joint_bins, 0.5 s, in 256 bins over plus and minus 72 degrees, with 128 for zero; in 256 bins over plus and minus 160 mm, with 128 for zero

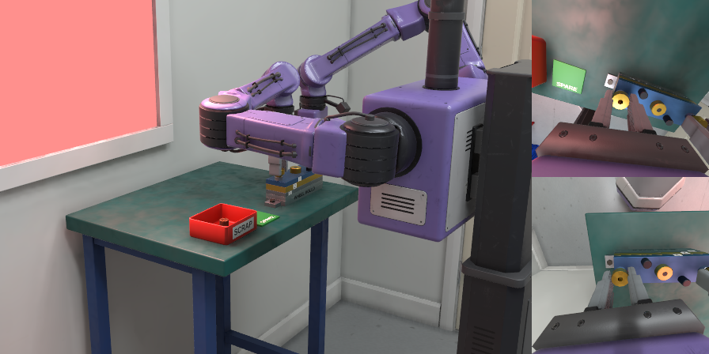R joints 147 32 28 112 -30 -69 48, 468 -207 89, 0 0 -100, -21 98 0, 28. L joints 93 10 94 88 -49 -116 -52, 461 -51 88, 0 0 -100, 20 -98 0, 28. Torso joints 637. Base. Camera -454 1236 538, 57 -77 -29, -80 -60 1

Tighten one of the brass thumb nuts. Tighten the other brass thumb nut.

134 115 118 128 142 138 172 0 119 127 138 129 125 116 77 0 128 128 128 128
